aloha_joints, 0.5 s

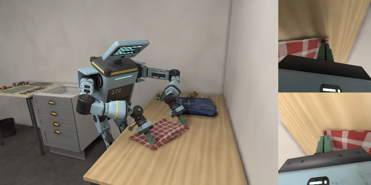R joints 103 37 -102 100 39 -63 -9, 604 -170 855, 61 0 -79, -79 -1 -61, 2. L joints 107 35 -109 99 41 -60 -5, 607 170 854, 61 1 -79, 79 0 61, 2. Torso joints 437. Base. Camera 1231 -832 1448, -70 65 -29, 69 72 -5
[1.874, 0.609, -1.901, 1.735, 0.710, -1.046, -0.087, 0.02, 1.790, 0.639, -1.783, 1.751, 0.680, -1.095, -0.160, 0.02, 0.437, 0.000, 0.000, 0.000]

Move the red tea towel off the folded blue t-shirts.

[1.907, 0.564, -1.877, 1.598, 1.046, -1.050, -0.314, 0.00, 1.829, 0.593, -1.757, 1.618, 0.992, -1.113, -0.362, 0.01, 0.437, 0.000, 0.000, 0.000]
